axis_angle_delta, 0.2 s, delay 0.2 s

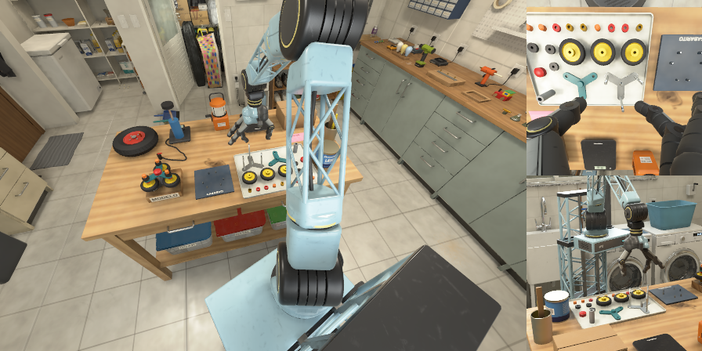R 668 -250 1082, -1 0 -100, 38 92 0, 83, tips 0 -60 176, 30 124 157, 0 46 178, -30 124 157. Camera 4 160 1711, 54 -37 -76, -56 -83 0

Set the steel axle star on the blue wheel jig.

position: 2.1 1.8 -5.6; rotation: -0.14 -0.20 -0.97 2.1; gripper: 5.1; thumb: 0.0 1.5 0.0; index: 0.0 0.0 0.0; middle: 0.0 -1.9 0.0; ring: 0.0 0.0 0.0
